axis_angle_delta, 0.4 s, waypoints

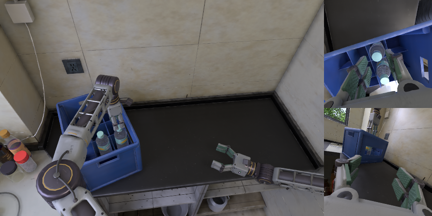R 549 -75 148, 51 86 1, 86 -51 -1, 88. L 705 383 282, 1 -1 -100, -95 -31 0, 47. Camera 54 265 1088, 66 -9 -75, -12 -99 1

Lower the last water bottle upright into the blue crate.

right position: 0.0 0.0 0.0; rotation: -0.44 0.05 -0.90 0.1
left position: -0.1 0.0 7.2; rotation: 0.48 0.88 0.00 0.5; gripper: 8.5
